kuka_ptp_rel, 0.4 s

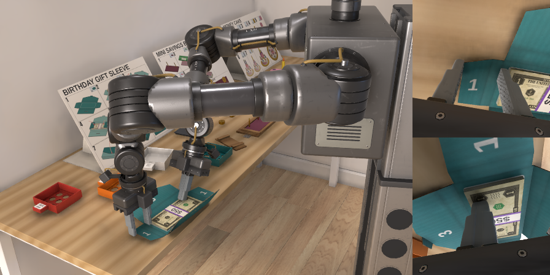R joints 83 8 -114 106 -43 -25 114, 452 37 22, 19 39 -90, -90 44 0, 0. L joints 93 21 -124 92 -56 3 -46, 529 188 21, -1 -3 -100, -45 -89 4, 45. Torso joints 694. Base. Camera 147 1102 736, 19 -88 -43, -98 -19 -4

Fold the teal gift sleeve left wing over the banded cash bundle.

L: PTP_REL {A1 0.95, A2 -0.30, A3 0.77, A4 1.68, A5 -0.96, A6 -0.01, A7 1.74}
L: GRIP(44.8)
